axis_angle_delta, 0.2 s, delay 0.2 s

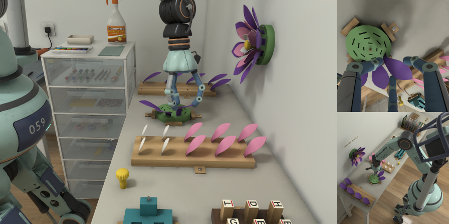R 442 128 71, 11 -17 -98, 50 -84 20, 52, tips 0 -33 147, 30 17 147, -30 17 147. Base. Camera 481 -534 365, -10 89 -44, 99 13 3

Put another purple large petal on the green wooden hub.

position: 0.0 0.0 -1.2; gripper: 5.0; thumb: 0.0 0.0 0.0; index: -0.1 0.0 0.0; middle: 0.1 0.0 0.0
